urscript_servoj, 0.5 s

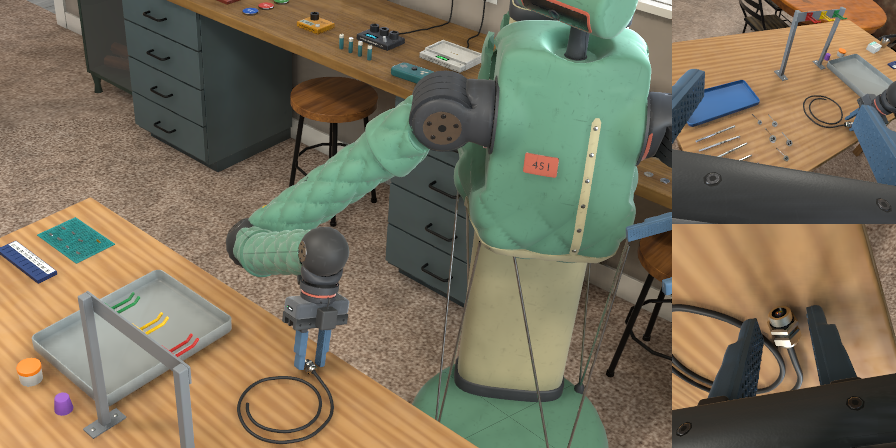R joints -4 47 11 139 -133 109 168, 525 -446 820, 34 -6 -94, -59 76 -26, 34. L joints 62 32 -28 114 -87 65 -7, 730 44 1254, 25 -93 -26, -97 -26 0, 110. Torso joints 569. Camera 1790 -261 1978, -82 -9 -56, -13 99 2
servoj([-0.0708, 0.8230, 0.1956, 2.4292, -2.3209, 1.8968, 2.9350]) # right
rq_move(177) # right
servoj([1.0899, 0.5656, -0.4885, 1.9913, -1.5222, 1.1426, -0.1248]) # left
rq_move(0) # left
set_torso([0.569])

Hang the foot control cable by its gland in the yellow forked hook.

servoj([-0.0702, 0.8229, 0.1942, 2.4278, -2.3211, 1.8962, 2.9346]) # right
rq_move(191) # right
